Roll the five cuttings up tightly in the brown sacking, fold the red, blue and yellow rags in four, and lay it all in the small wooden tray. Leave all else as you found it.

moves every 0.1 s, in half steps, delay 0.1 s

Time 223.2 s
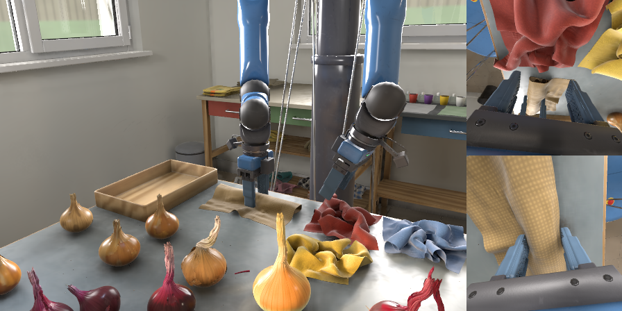C518 R511611491500600500560500580051e516554571 L553591460463591521441494420070e598558522

hold
hold
R498500501500500500497
hold
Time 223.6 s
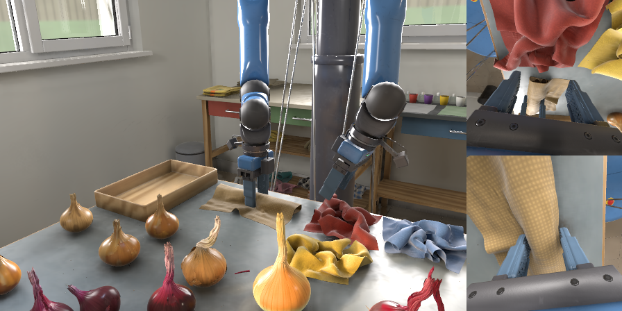C518 R512611491500600500560500580048e516554571 L553591460463591521441494420070e598558522

hold
hold
R500498500500500500497
hold
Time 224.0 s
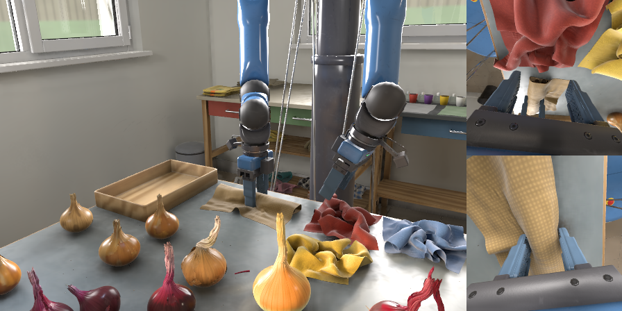C518 R511611491500600500560500580045e516554571 L553591460463591521441494420070e598558522

R500500500500500500497
hold
R500498500500500500497
hold
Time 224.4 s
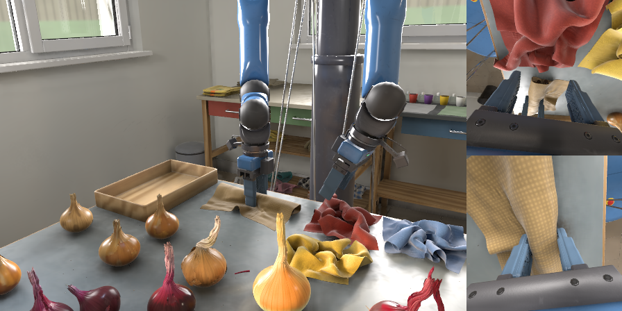C518 R511611491500600500560500580040e516554571 L553591460463591521441494420070e598558522

R500500500500500500497
hold
R500500500500500500497
hold
